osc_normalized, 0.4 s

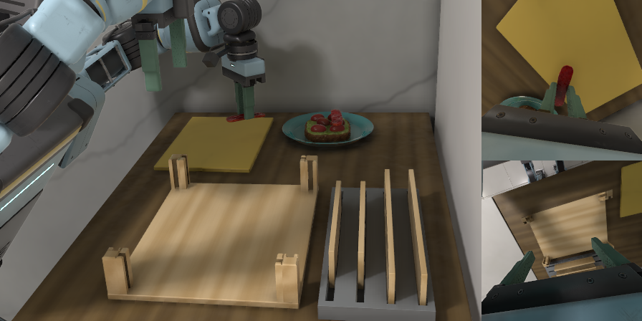R 429 45 293, 0 0 -100, 0 100 0, 110. L 433 495 71, 0 -1 -100, -65 76 -1, 21. Base. Camera 765 -873 557, -23 89 -39, 97 22 -6

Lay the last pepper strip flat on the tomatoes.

[0.000, 0.000, 0.000, 0.000, 0.000, 0.000, -1.00, 0.486, 0.178, 0.058, -0.005, 0.001, 0.834, 0.64, 0.000, 0.000, 0.000]
